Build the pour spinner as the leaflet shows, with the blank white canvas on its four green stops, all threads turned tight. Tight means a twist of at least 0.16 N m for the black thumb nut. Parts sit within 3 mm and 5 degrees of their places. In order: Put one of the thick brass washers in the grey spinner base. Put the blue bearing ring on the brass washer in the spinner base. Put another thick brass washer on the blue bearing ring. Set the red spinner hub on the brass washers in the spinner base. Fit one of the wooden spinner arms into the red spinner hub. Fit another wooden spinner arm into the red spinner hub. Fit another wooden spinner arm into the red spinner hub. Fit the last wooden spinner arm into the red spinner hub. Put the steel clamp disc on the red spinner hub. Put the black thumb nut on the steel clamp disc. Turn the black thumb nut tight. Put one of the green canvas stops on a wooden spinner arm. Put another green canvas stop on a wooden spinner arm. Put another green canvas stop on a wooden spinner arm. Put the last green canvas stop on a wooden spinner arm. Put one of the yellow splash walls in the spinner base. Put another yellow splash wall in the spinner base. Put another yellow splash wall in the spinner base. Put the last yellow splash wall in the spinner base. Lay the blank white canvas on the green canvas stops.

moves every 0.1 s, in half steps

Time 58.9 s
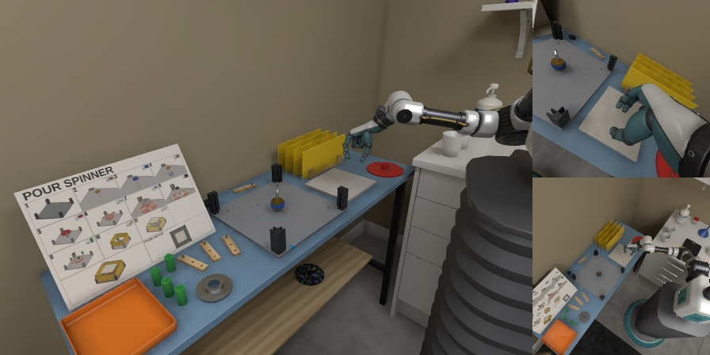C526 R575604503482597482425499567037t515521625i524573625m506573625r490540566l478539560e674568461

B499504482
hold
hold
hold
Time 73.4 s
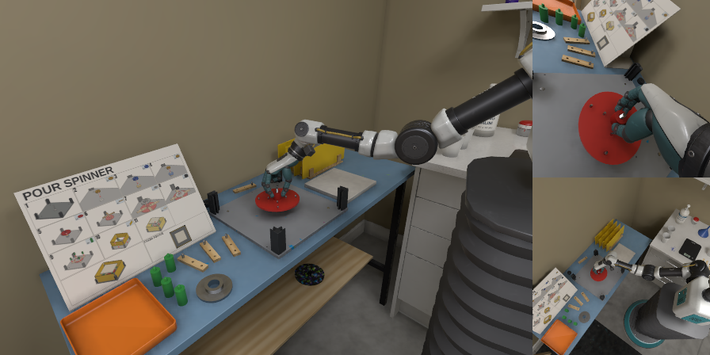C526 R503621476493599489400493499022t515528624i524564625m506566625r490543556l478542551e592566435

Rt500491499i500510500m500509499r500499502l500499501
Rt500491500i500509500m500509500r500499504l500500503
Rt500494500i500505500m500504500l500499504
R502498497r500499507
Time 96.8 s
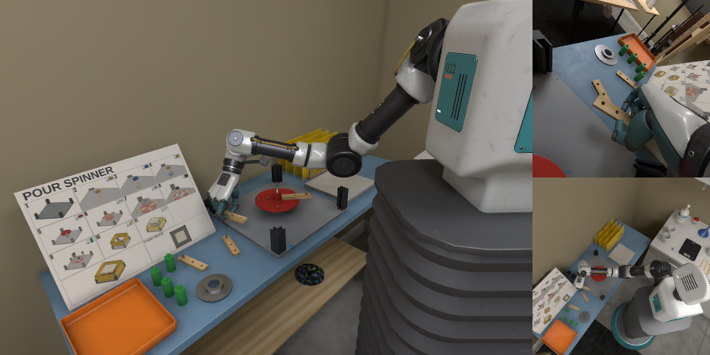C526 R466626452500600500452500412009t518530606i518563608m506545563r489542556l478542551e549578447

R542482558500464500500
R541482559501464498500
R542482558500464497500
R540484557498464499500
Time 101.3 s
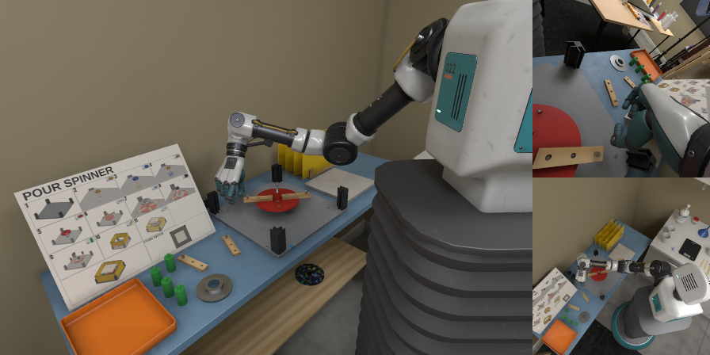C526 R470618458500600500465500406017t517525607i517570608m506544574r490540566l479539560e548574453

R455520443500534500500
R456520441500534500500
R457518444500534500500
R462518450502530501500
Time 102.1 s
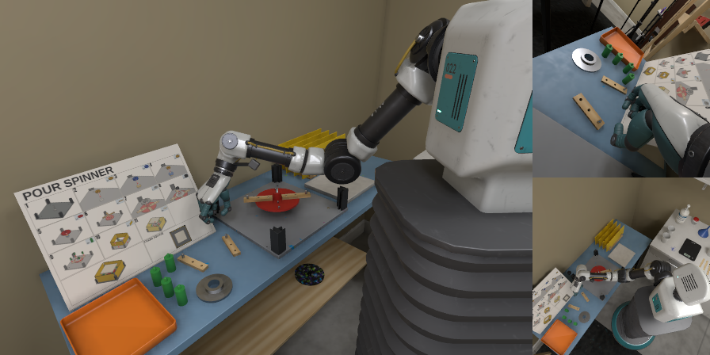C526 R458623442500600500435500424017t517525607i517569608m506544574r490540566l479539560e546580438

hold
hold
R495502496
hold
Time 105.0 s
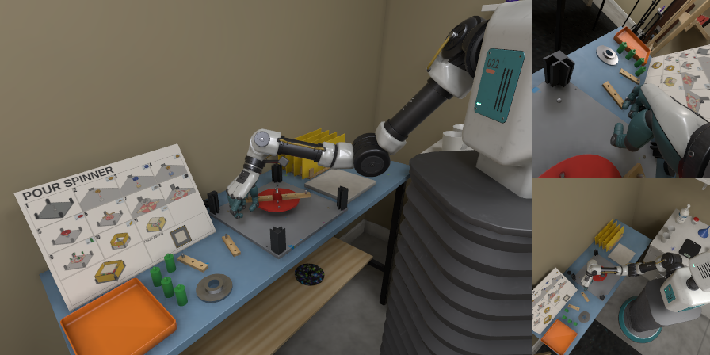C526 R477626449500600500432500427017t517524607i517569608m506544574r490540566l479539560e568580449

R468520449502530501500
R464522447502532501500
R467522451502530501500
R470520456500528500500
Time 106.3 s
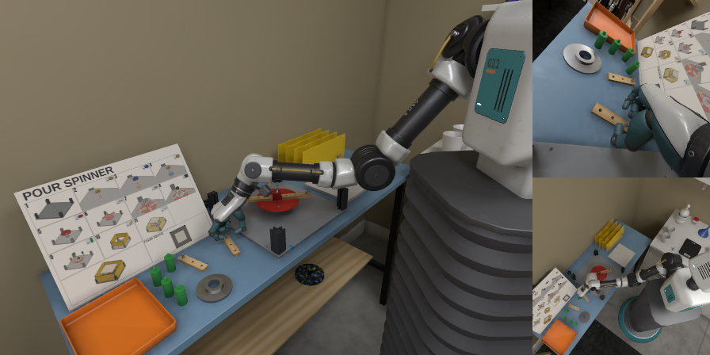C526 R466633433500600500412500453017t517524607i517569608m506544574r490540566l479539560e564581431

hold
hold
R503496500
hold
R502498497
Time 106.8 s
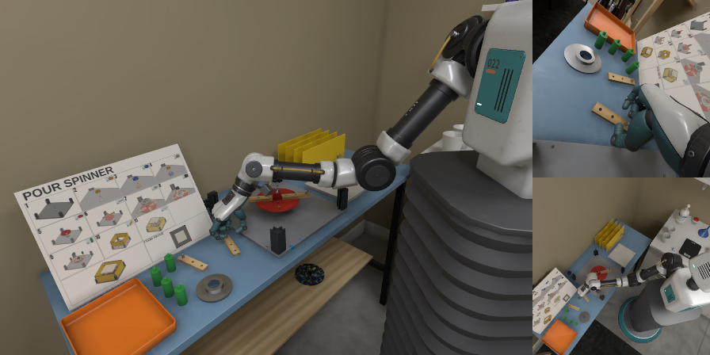C526 R467633434500600500412500453017t517524607i517569608m506544574r490540566l479539560e565581431

R500514497
R500534497499500502500
R500538497
R501530498
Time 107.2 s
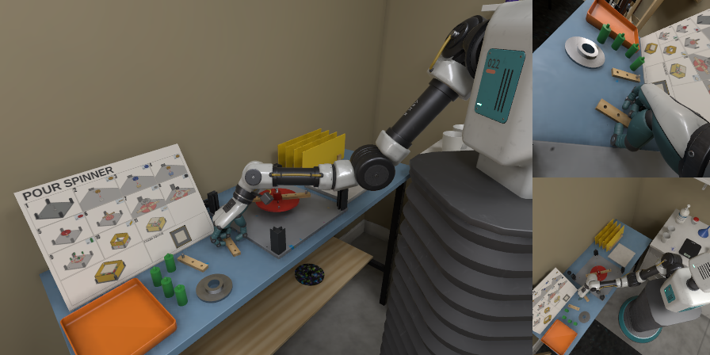C526 R467639434500600500412500453017t517524607i517569608m506544574r490540566l479539560e564581431

R501514498
hold
hold
Rt501505500i501495500
hold
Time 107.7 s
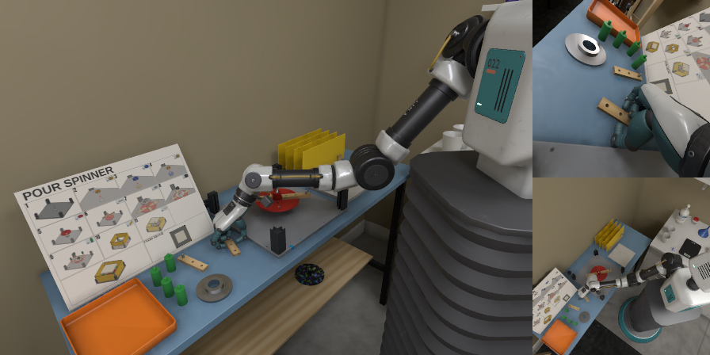C526 R467641434499600500412499453016t517525607i517569608m506544574r490540566l479539560e564581431

Ri501495500
Ri500495500
Rt500501500i500495500
Rt500498499i500499499
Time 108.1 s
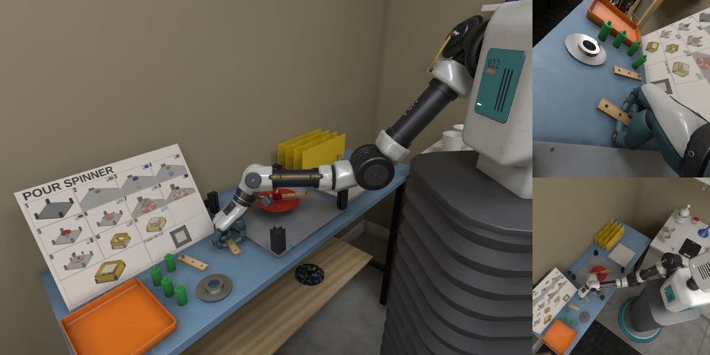C526 R467641434499600500412499453010t518529607i518563608m506544574r490540566l479539560e564581431

Rt500501498i501498498m500500499r500500499l500500498
R501498498t500505497i501496497m500500497r500500497l500500497
Ri501495498l501500497
Rt501506498i501493498m500500497r500500497l501500497
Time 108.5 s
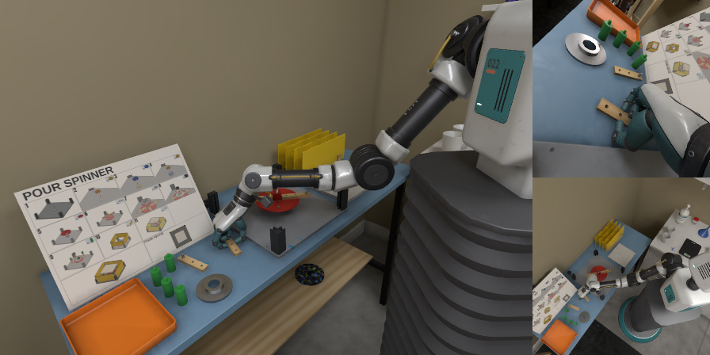C526 R467641434500600500412499453009t518530606i518563607m506544572r490540563l479539557e564580431

Rm500500497r500500497
Rm500500497l500500498
Rt500506498m500500497r500500497l500500498
R501496498
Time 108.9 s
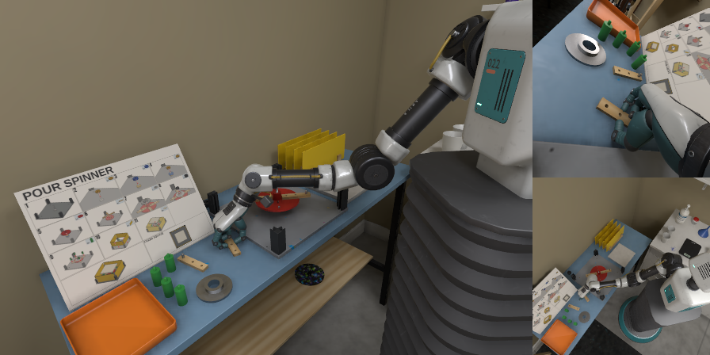C526 R466641434499600500412499453008t518530606i518563608m506544568r490540560l479539555e564580431

R501484498m500500497r500501497l500501498
R503468500
R506438505
R512412514500502500500i501492496m500501497r500501498l500501498
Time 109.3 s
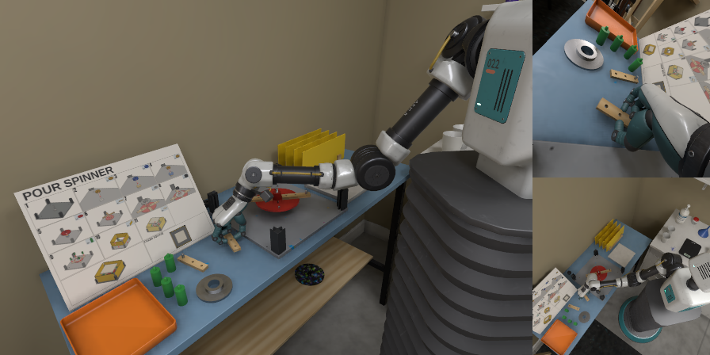C526 R467637434500600500412499453008t518530607i518563608m506544565r490540558l479540553e565581432

R524402535500508500500
R536412556500512500500
R547432574501516498500r499502499l500501499
R554448586500520497500
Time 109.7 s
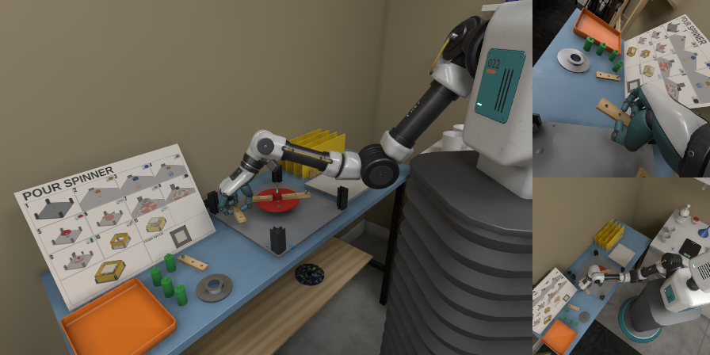C526 R472619443499600500409499459009t518530607i518563608m506545563r490541556l478541551e571584441

R557464591498520499500
R558470594500520500500
R558472594500520500500
R558474594500522500500
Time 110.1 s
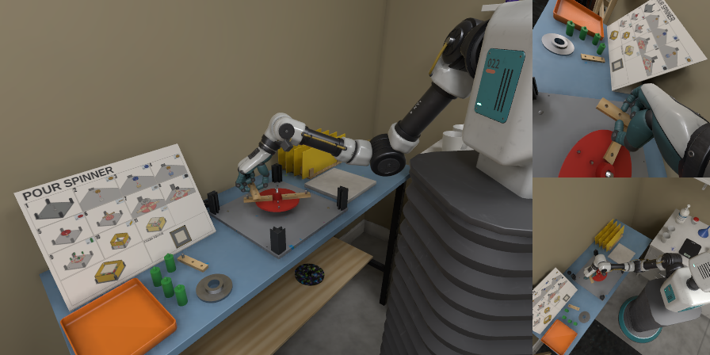C526 R484612463499600500404499473009t518530607i518563608m506545563r490543556l478542551e584583460

R559478595500522500500
R560486594500520500500
R555508587500520500500
R550536581500518500500
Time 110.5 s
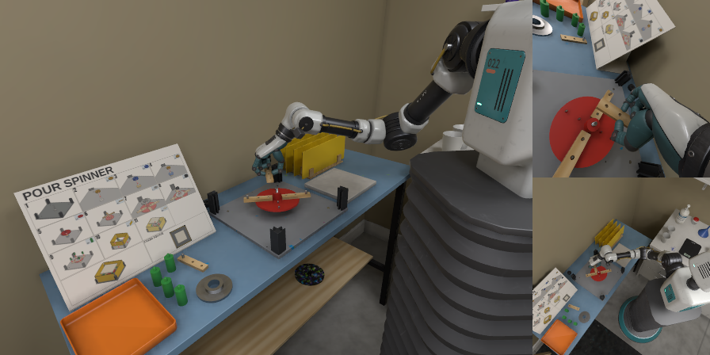C526 R498609485499600500401499490009t518530607i518563608m506545563r490543556l478542551e601573482

R534562555500512500500
R519574529501506498500
R507550508
R500518500500502500500
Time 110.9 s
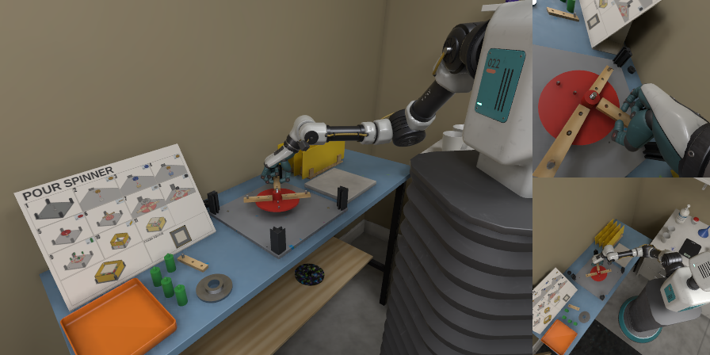C526 R503622493500600500400500496009t518530607i518563608m506545563r490543556l478542551e606573483

hold
hold
hold
hold
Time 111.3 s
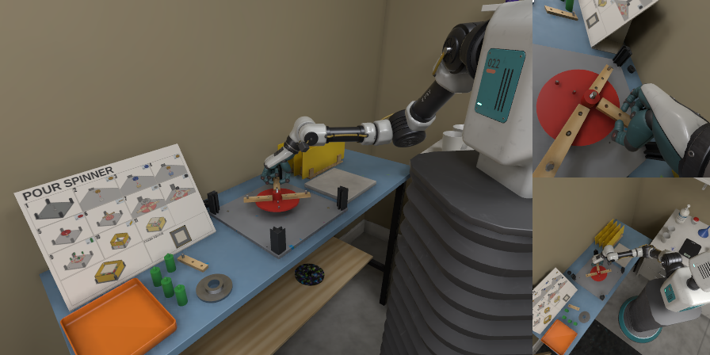C526 R503623494499600499400499497009t518530607i518563608m506545563r490543556l478542551e606573483

hold
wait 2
R495498496500494497500
R492500497498490496500
R490500497496488495500
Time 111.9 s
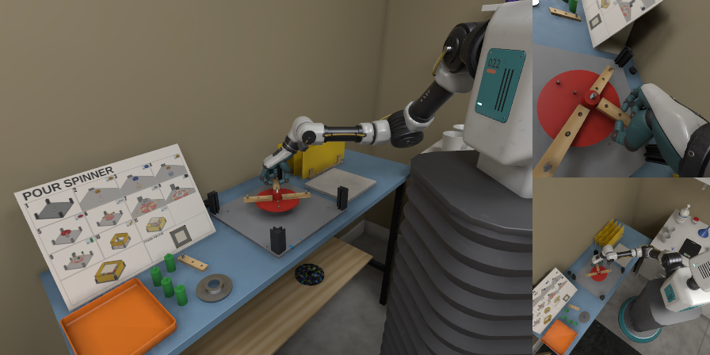C526 R502623493501600499400501493009t518530607i518563608m506545563r490543556l478542551e604573482

R491500499496488495500
hold
R500496497
R501496498500500500500
R501496498
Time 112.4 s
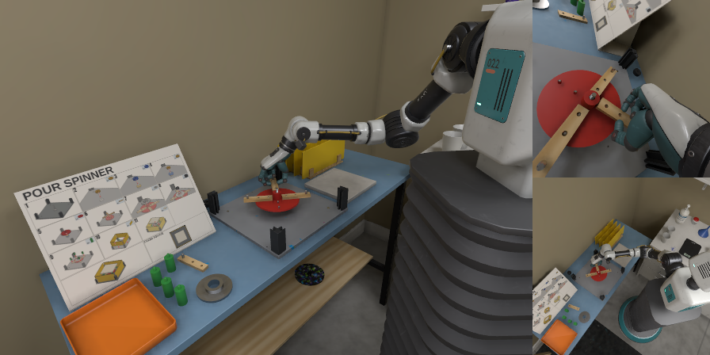C526 R501623493503600497401503487009t518530607i518563608m506545563r490543556l478542551e601573482

hold
R501502498500502500500
R503510500
R503514500500502500500
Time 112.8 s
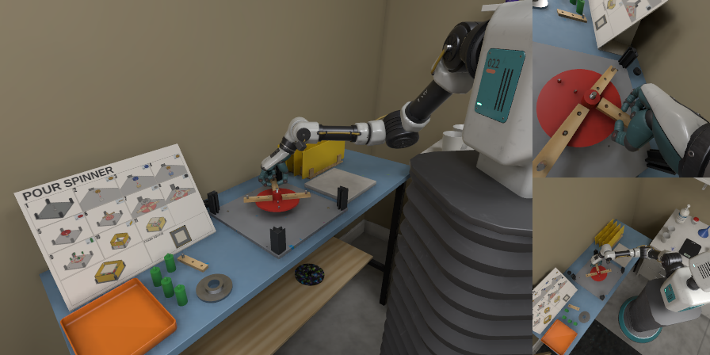C526 R501625493504600497401503488009t518530607i518563608m506545563r490543556l478542551e601573482

R501510498
R500508497
R500510497
hold
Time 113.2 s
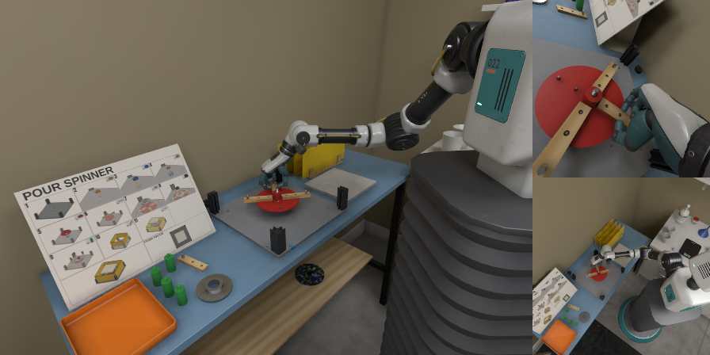C526 R501627493503600497401503489009t518530607i518563608m506545563r490543556l478542551e601574480

R501500498t499505497
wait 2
Rt500503498i501496498
Rt500500501i500499500
Rt500498500i500502500
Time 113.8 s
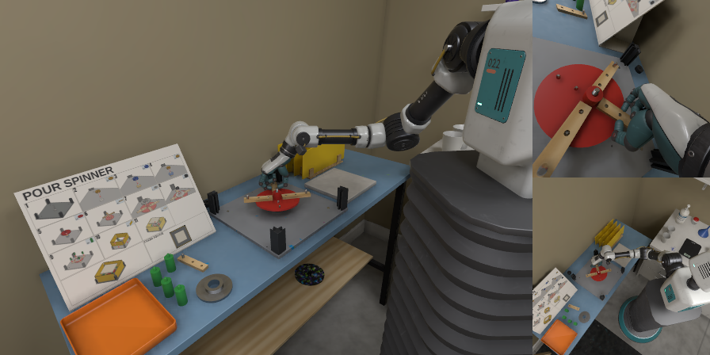C526 R501628493503600497401503489009t518530607i518563608m506545563r490543556l478542551e601575480

Rt499495501i499504500
Rt499494500i499507500m500499503r500499502l500499501
Ri499507500m500499507r501497503l501497503
Ri499506500m500498507r500498506l500499504
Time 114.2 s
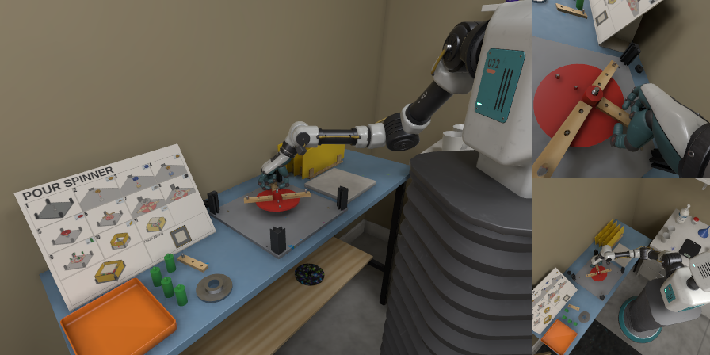C526 R501628493503600497401503489017t517524607i517569608m506544566r490541557l478541552e601575480

Rt500500499m500499507r500499504l501499503
R501482496500502500500m500500505r500500503l501499506
R501456496500504500500r500501504
R501442491500512500500i500498500m500501502
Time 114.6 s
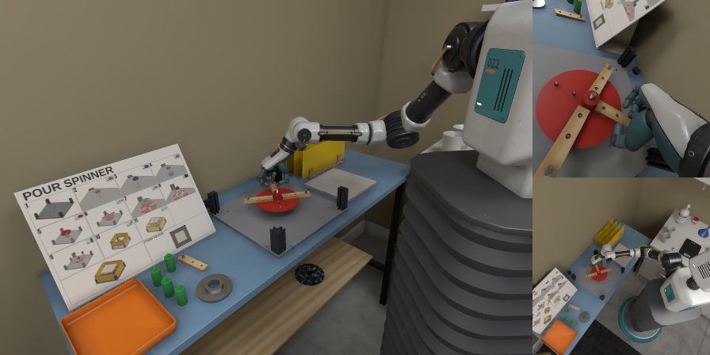C526 R501622493503600497400503491019t517524606i517572608m506543573r490541563l479539559e602573482

R500450483500524500500r500500502
R499464474500534500500r500500502
R498476472502538501500i500499500
R498482472503540500500r500499501
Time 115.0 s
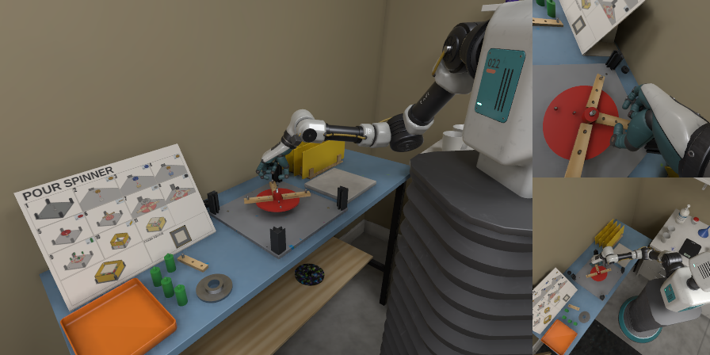C526 R501616488502600496401502516018t517524606i517570608m506544574r490541566l479539559e603575480

R497486473501540498500
R497486473500540500500
R497488473502540501500
R498488472502540501500
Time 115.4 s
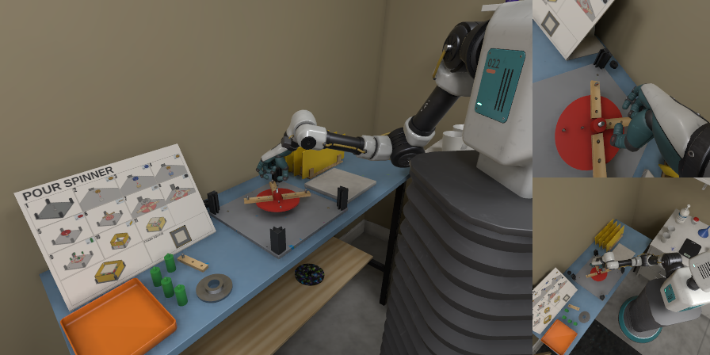C526 R500614483500600496410502544018t517524606i517570608m506544574r490540566l479539559e600583468

R498486472501540498500
R498486472501540498500
R497488473501540498500
R499488474503538500500
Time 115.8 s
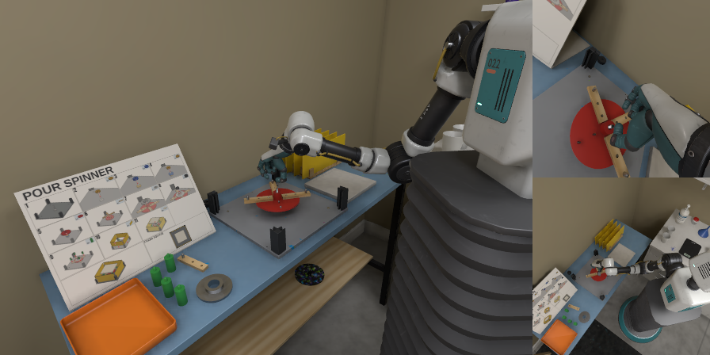C526 R500611478500600497427502569018t517524606i517570608m506544574r490540566l479539559e594589454

R498486472503538500500
R498488472500538500500
R498488472500540500500
R499486474501540498500
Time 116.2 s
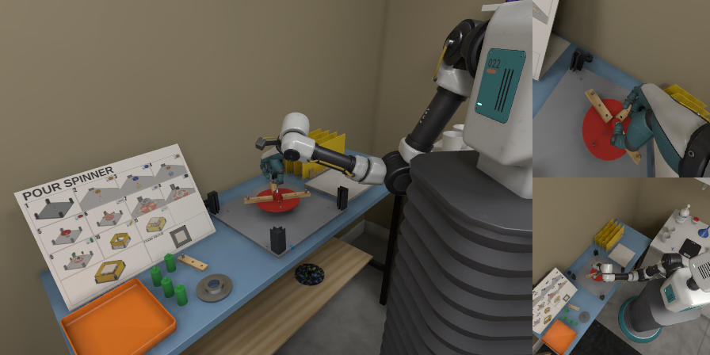C526 R499609472499600497450502586018t517524606i517570608m506544574r490540566l479539559e587590441

R500486473501540498500
R499488474501538498500
R499488477501534498500
R500490483503524500500
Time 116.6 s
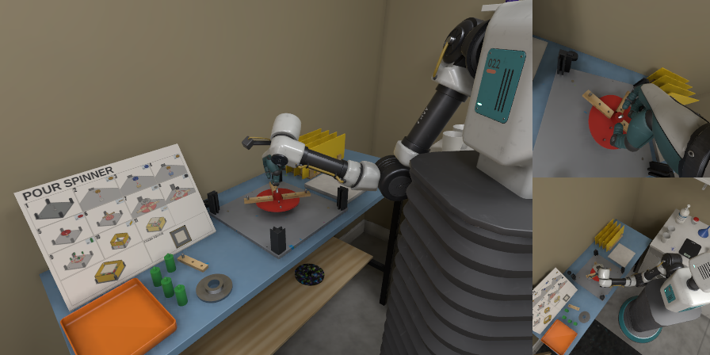C526 R499607467499600498474501597018t517524606i517570608m506544574r490540566l479539559e579589431

hold
R501496496500502500500
hold
hold
hold
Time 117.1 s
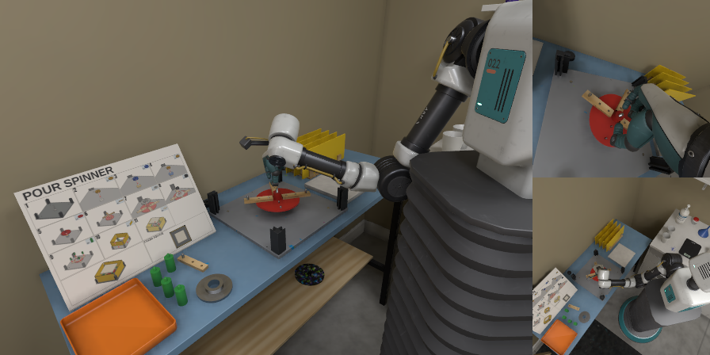C526 R499607467499600499476501597018t517524606i517570608m506544574r490540566l479539559e578588429

R501498498
R504498498
hold
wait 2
B502501500
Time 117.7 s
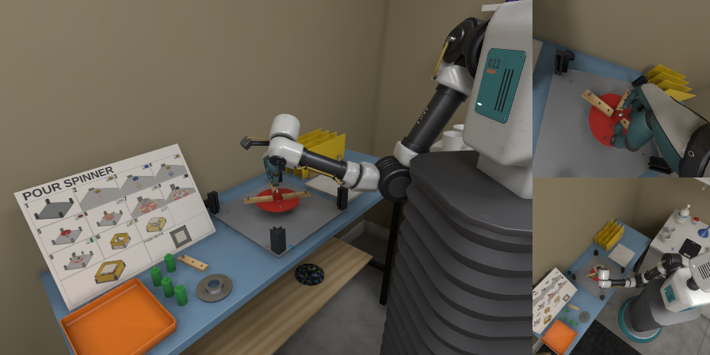C526 R499607467499600499476501597018t517524606i517570608m506544574r490540566l479539559e578589429

B507506500
B516512500
B524519500
B531524500
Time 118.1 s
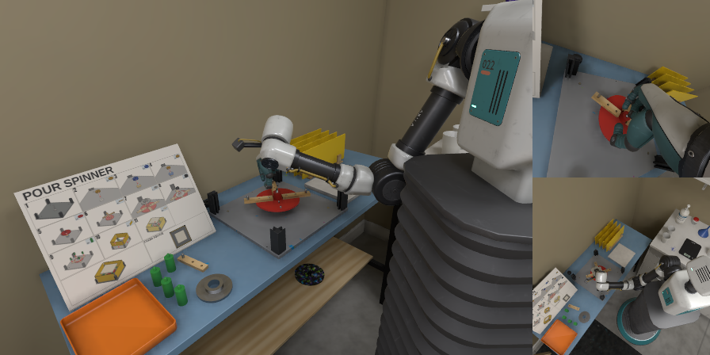C526 R492607461499600498476501597018t517524606i517570608m506544574r490540566l479539559e572589424

B537529500
B542533500
B544534500
B547536499
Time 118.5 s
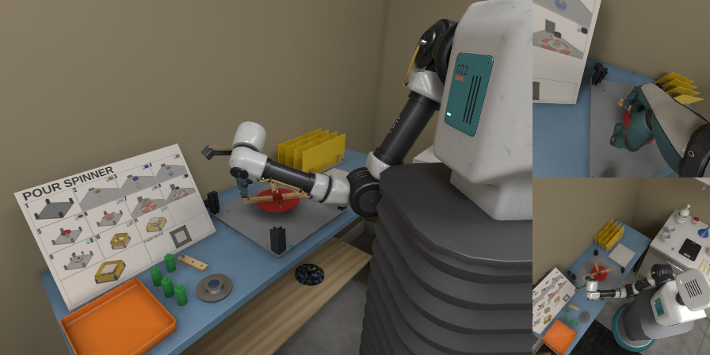C526 R475606450498600498476502597018t517524606i517570608m506544574r490540566l479539559e555589410

B546535499
B544534500
B540532501
B535528500
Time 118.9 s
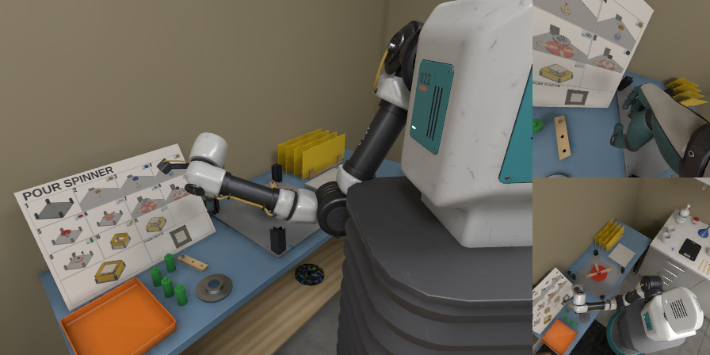C526 R453606432499600499476501597018t517524606i517570608m506544574r490540566l479539559e534588393

B528522500
R506502509 B521516500
B513509500
hold
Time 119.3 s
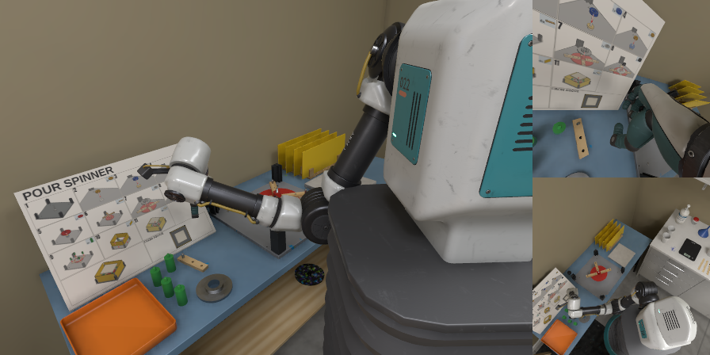C526 R447606427499600499476501597018t517524606i517570608m506544574r490540566l479539559e525588387

hold
hold
hold
hold
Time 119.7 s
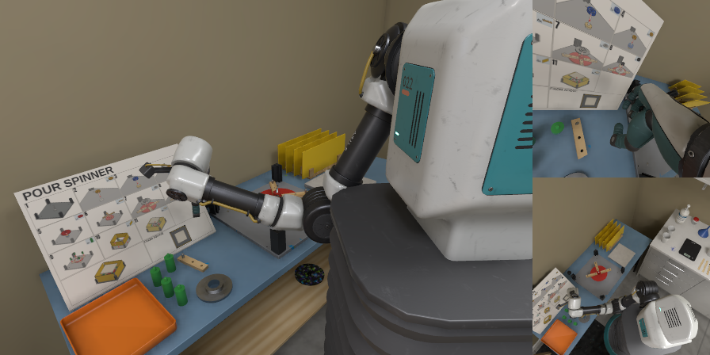C526 R447606428499600498476501597018t517524606i517570608m506544574r490540566l479539559e525588387

hold
hold
hold
hold
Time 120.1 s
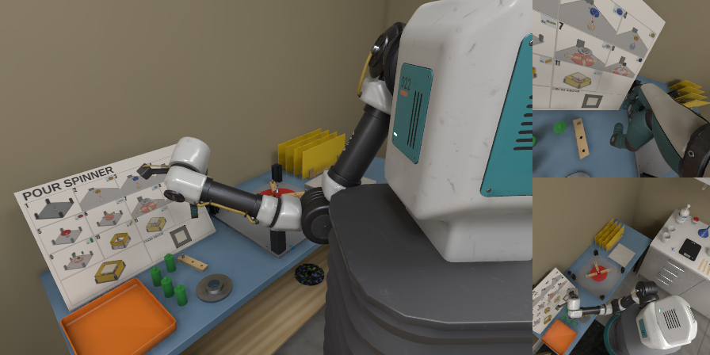C526 R446606427499600499476501597018t517524606i517570608m506544574r490540566l479539559e524588386

hold
hold
R494516488500512500500
R493532480501526498500
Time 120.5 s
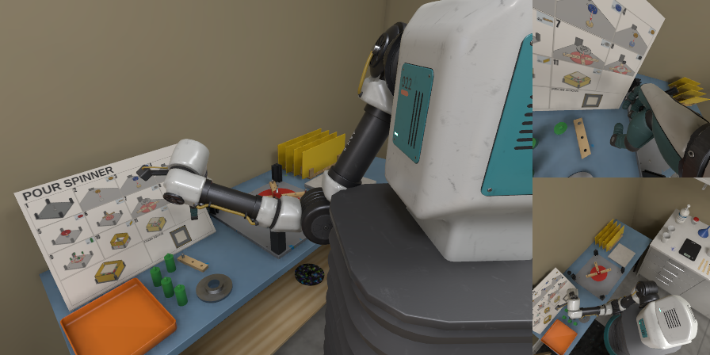C526 R446608426499600499482501598018t517524606i517570608m506544574r490540566l479539559e524588386

R492542477501534498500
R493546475501538498500
R493548475500540500500
R492546477500538500500
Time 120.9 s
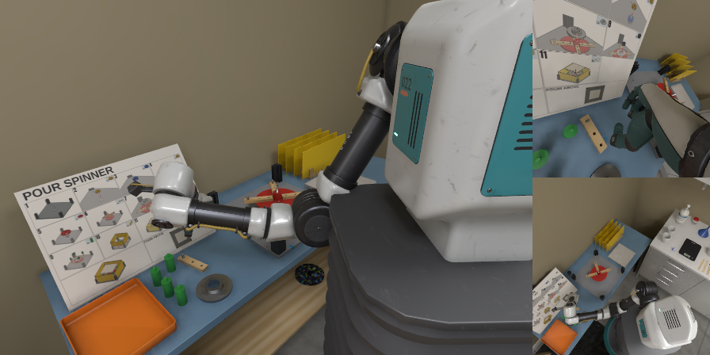C526 R445618422499600499509501600018t517524606i517570608m506544574r490540566l479539559e520586381

R492546477501538498500
R492546474501538498500
R492546474500538500500
R493546475500538500500
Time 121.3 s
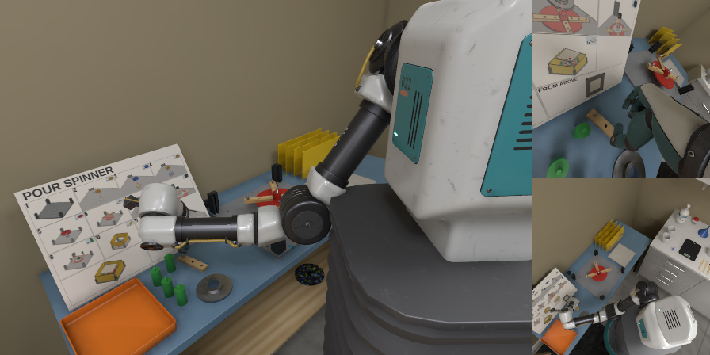C526 R444627417500600500536500593018t517524606i517570608m506544574r490540566l479539559e514582379

R494542478500534500500
R494536481500530500500
R494522488500518500500
hold
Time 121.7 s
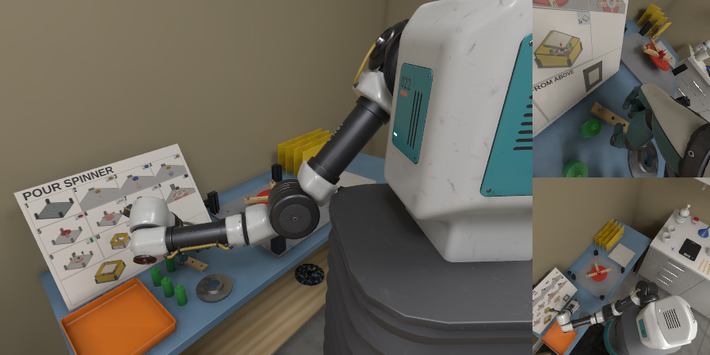C526 R443633414500600500552500585018t517524606i517570608m506544574r490540566l479539559e508578378

hold
hold
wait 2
R496504499
R494506498
